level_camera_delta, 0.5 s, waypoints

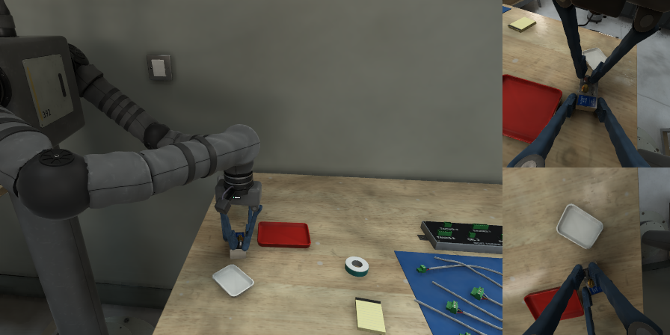R -28 481 624, 0 100 0, -99 0 15, 11. L -37 503 687, 5 71 -70, -100 0 -8, 39. Camera 528, 0 41 91, 100 0 0

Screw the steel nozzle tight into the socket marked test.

R496501502500550500507 L500500500500502500487
